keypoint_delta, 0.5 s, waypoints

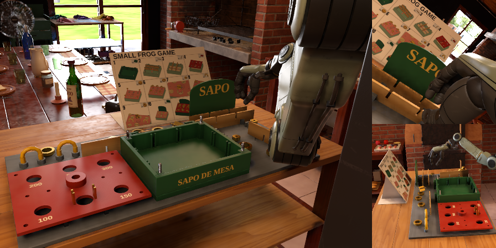R 221 377 1148, -16 95 27, -45 -32 84, 18, tips 20 35 148, 30 72 150, 8 73 150, -13 49 79. Base. Camera 522, 1 39 92, 100 -3 0

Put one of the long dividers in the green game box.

R453551519488493521498498499t500503500i500502500m500501500r500499501 B500500500
